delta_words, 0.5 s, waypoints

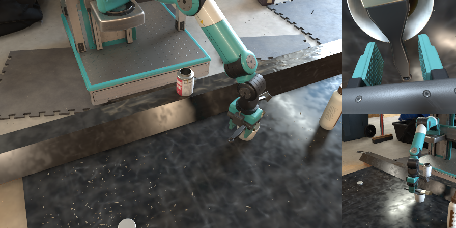R 239 801 704, -1 100 0, 74 1 -68, 49. Camera 957, 0 72 69, 100 0 0

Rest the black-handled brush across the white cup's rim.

R up 24 tipaway 0
